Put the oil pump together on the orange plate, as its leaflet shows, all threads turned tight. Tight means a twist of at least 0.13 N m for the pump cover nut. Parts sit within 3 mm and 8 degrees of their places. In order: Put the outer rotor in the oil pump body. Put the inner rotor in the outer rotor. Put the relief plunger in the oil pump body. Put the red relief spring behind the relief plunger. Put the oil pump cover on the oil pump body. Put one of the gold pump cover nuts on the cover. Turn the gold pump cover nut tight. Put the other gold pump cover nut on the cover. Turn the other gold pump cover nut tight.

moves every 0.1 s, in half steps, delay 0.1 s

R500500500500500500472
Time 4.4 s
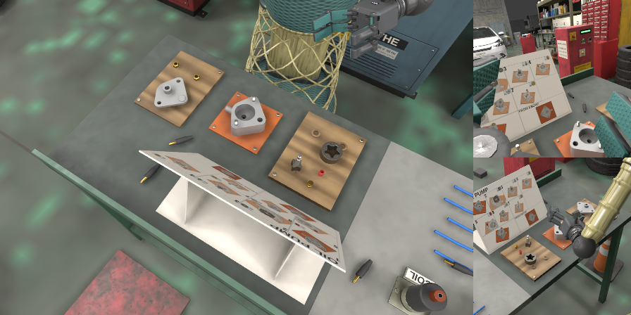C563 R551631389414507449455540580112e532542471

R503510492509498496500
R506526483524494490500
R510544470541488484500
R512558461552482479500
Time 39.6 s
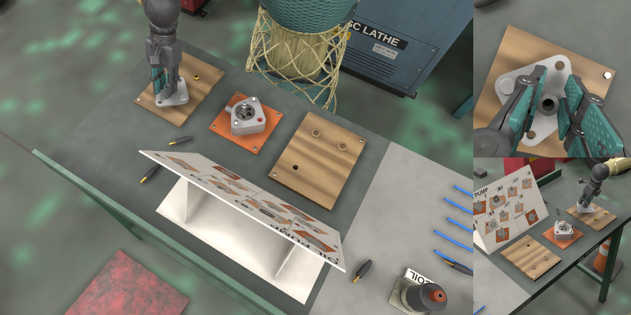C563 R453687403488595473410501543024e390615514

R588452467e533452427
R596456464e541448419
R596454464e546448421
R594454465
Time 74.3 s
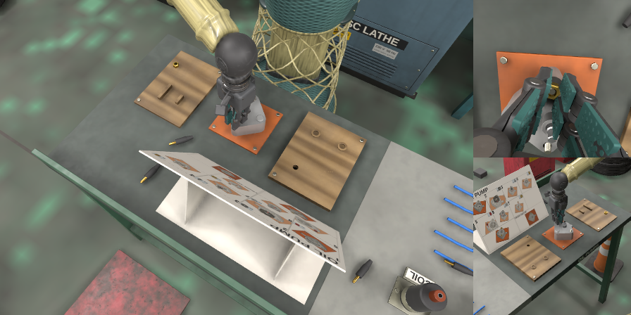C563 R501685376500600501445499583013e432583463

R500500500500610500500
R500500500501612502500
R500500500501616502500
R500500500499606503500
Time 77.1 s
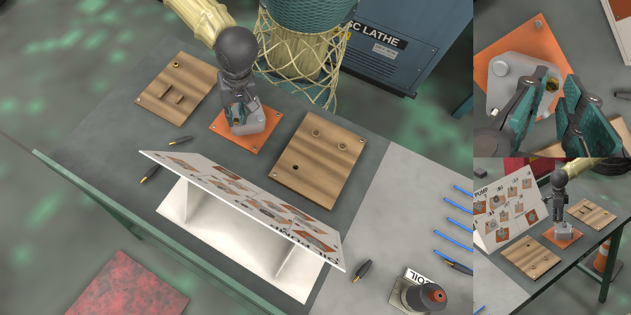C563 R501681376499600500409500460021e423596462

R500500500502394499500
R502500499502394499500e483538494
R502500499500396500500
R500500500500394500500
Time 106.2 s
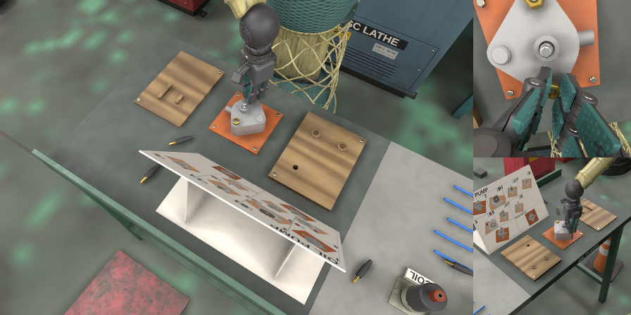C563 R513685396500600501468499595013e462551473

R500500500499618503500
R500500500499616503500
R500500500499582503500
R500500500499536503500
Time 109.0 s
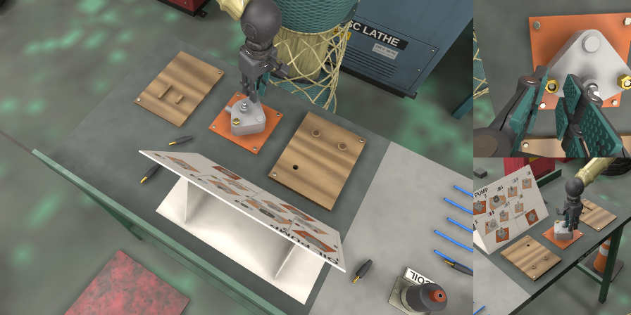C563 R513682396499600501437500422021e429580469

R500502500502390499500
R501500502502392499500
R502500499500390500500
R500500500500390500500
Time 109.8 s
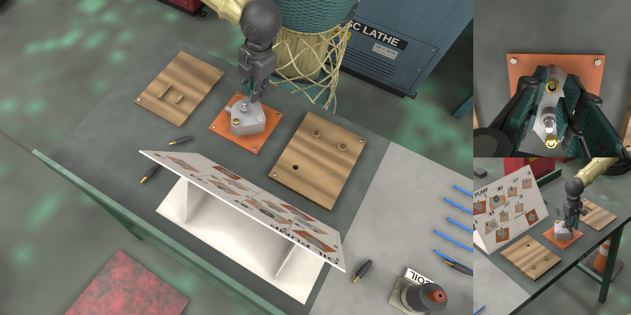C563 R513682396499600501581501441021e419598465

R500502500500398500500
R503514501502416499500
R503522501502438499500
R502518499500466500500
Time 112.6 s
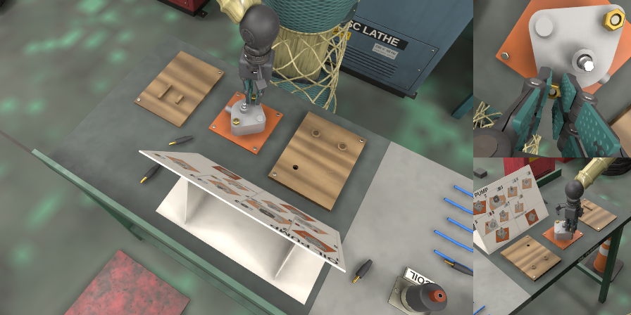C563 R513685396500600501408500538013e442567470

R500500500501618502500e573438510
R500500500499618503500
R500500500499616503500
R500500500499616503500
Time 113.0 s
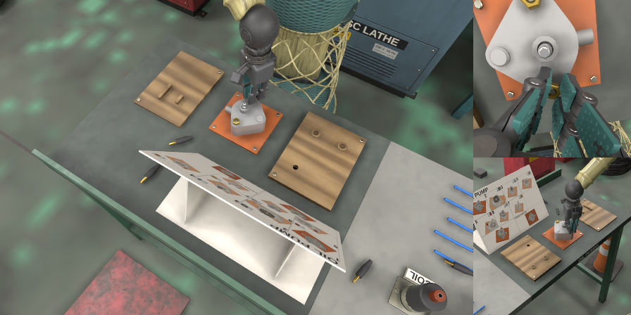C563 R513686396500600501470499595013e457554472

R500500500499618503500e602446509
R500500500499614503500
R500500500501578502500
R500500500501532502500
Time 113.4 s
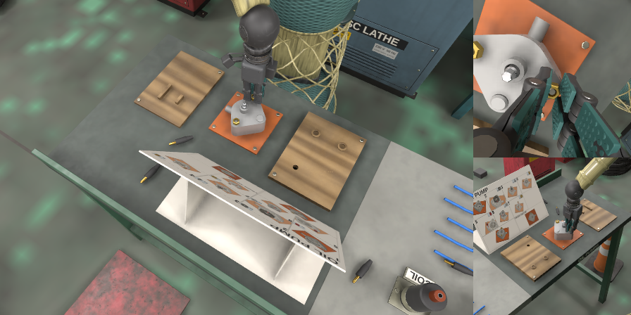C563 R513686396500600501544499590013e475545474

hold
hold
R500500500500498500510
R500500500500498500508
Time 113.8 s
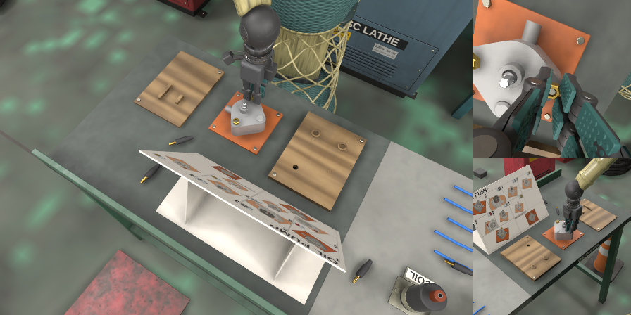C563 R513686396500600501546499589013e476545474

hold
hold
hold
R500488500500490500500
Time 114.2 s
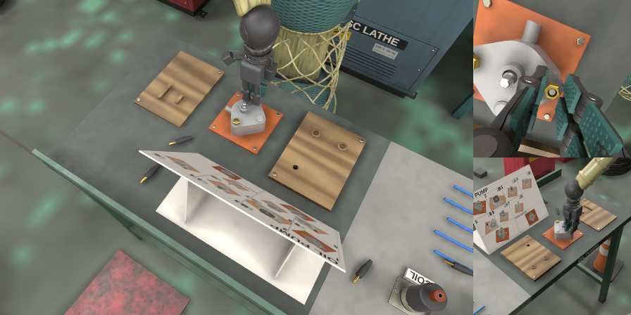C563 R513686396500600501546499589021e476545474

R500474500500478500500e469502514
R501476502500444500500e436520508
R501490502500406500500
R499502498502384499500
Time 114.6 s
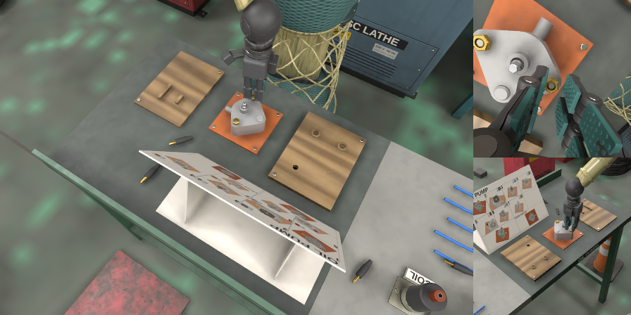C563 R513682396499600501506499600021e463549475

R499502498502380499500
R500500500500380500500
R503498501500380500500
R502500499502382499500
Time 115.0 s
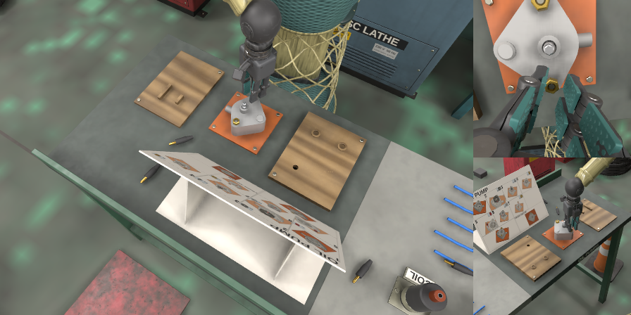C563 R513682396499600501426499567021e445562472

R500502500502384499500
R500502500502386499500
R500500500500386500500
R502500499500388500500
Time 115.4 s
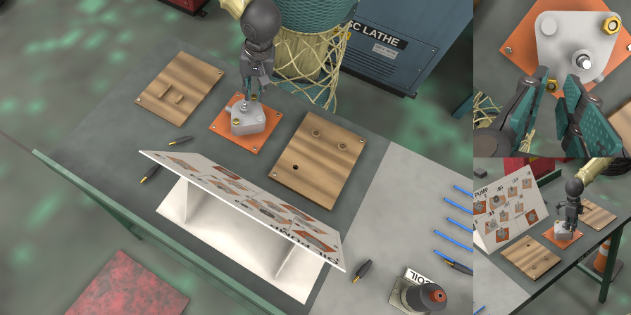C563 R513682396499600501401499488021e433575470

R503500501502390499500
R501500502502390499500
R500500500502390499500
R500500500502390499500
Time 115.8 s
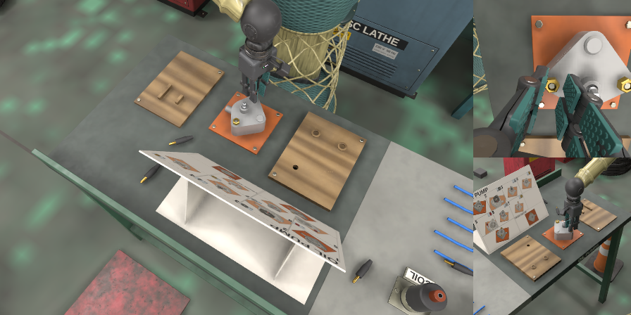C563 R513682396499600501441500420021e426585468

R502502499502392499500
R502500499502392499500
R502500499500390500500
R503500501500390500500
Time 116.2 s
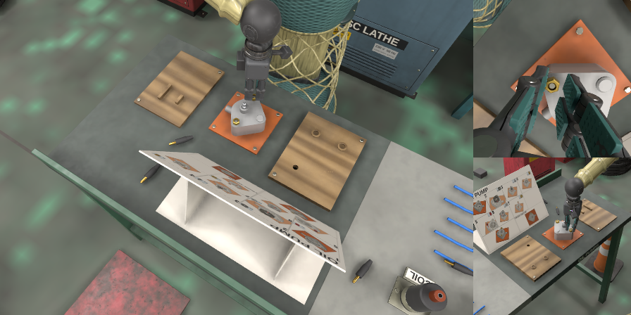C563 R513682396499600501517501402021e421593466

R501500502502392499500
R500500500502394499500
R500500500502396499500
R502500499500396500500
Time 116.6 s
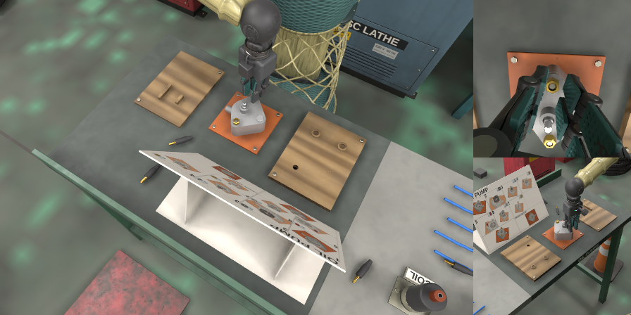C563 R513682396499600501582501443021e418600465

R502504499500400500500
R501516502500418500500
R500524500500440500500
R500518500500468500500
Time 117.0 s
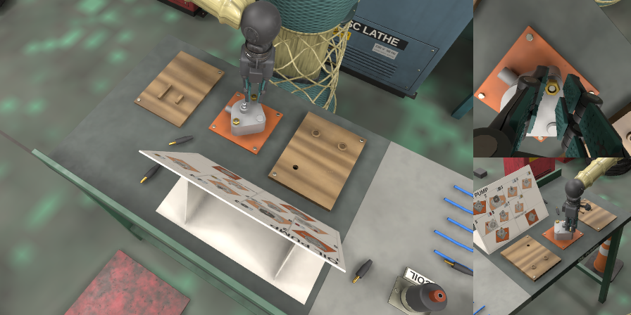C563 R513684396499600500600501500021e416606463

R502506499500490500479
R503500501500500500500
hold
hold
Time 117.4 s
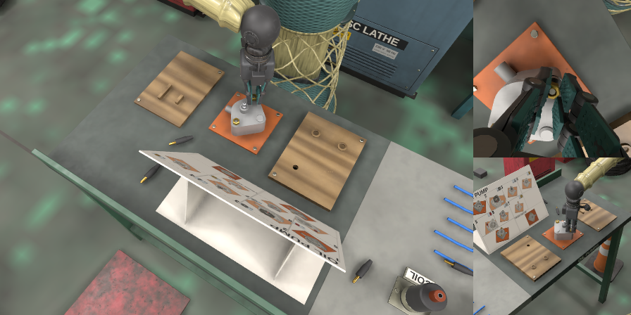C563 R513685396499600500600501505013e416607463

R500500500500514500500
R500500500500554500500e503492501
R500500500500590500500
R500500500500606500500
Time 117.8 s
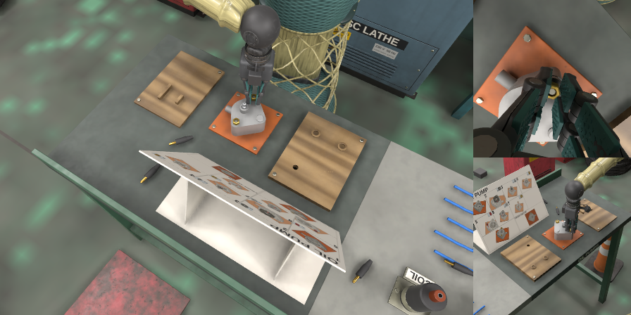C563 R513685396500600501595501469013e417605463

R500500500500608500500
R500500500498608501500
R500500500499608503500
R500500500501610502500
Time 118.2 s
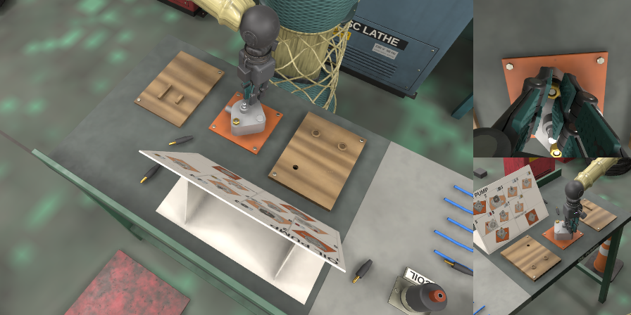C563 R513685396500600501544501410013e420598465

R500500500500610500500
R500500500498608501500e516470507
R500500500498608501500
R500500500498608501500
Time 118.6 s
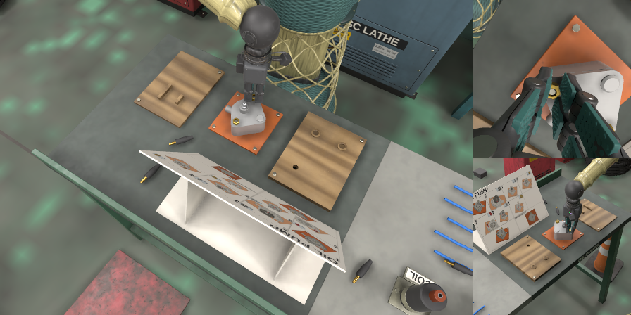C563 R513686396500600501466501406013e423591466

R500500500499608503500
R500500500501608502500
R500500500500608500500
R500500500498608501500
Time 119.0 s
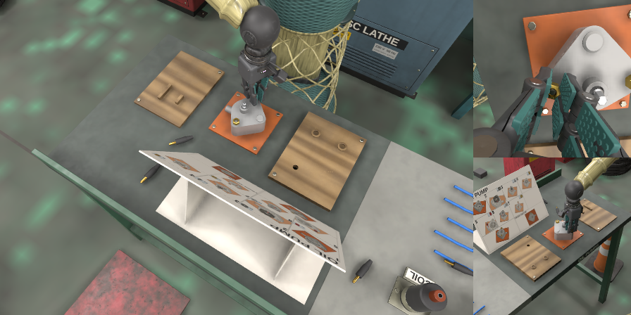C563 R513686396500600501409500459013e429582467

R500500500499612503500
R500500500499614503500
R500500500499614503500
R500500500499614503500
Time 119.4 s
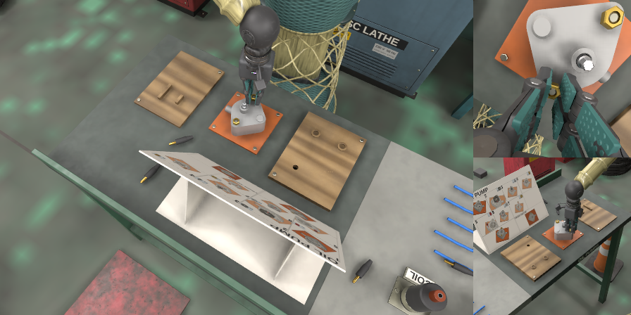C563 R513686396500600501408500540013e437571469

R500500500500614500500
R500500500500614500500
R500500500499614503500
R500500500499614503500
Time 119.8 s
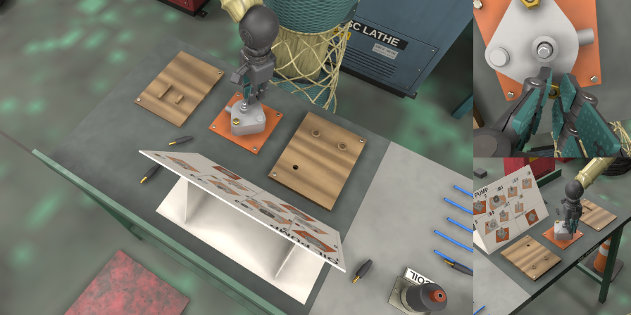C563 R513686396500600501470500595013e450560471

R500500500501612502500e590440509
R500500500501588502500
R500500500499546503500
hold
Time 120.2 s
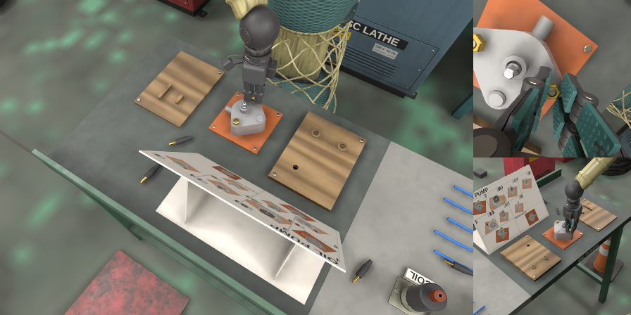C563 R513686396499600501529500596014e464551473

R500500500500502500500
hold
R500500500500500500510
R500500500500500500506
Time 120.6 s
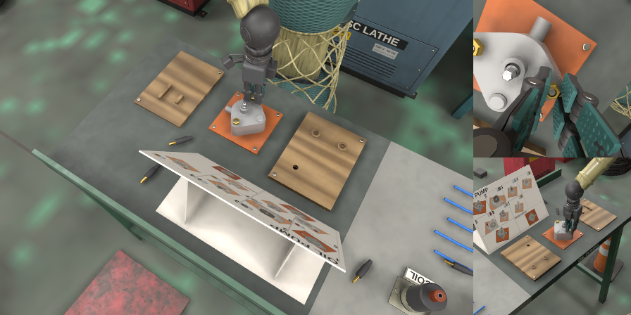C563 R513686396499600500530500595018e464550473

hold
hold
R502486499
R500462500
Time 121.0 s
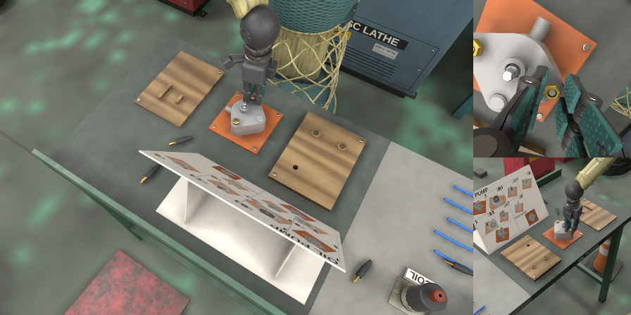C563 R513685396499600501530500595020e464550473

R498438501498498501540
R498420501496492501540
R497422499494484502540
R495444498491474504540
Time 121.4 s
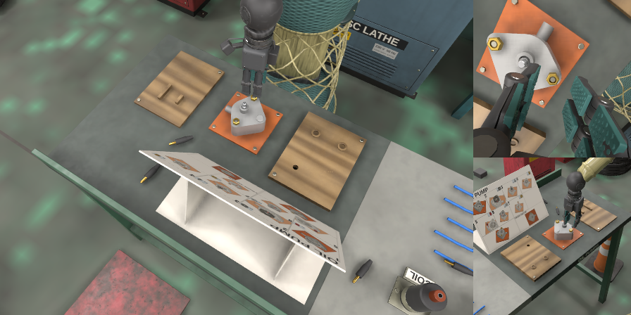C563 R513670396499600498524503597060e461546483

R490464497487470505540
R492472497485468506537
R492470497485468506500
R492470497487468505500
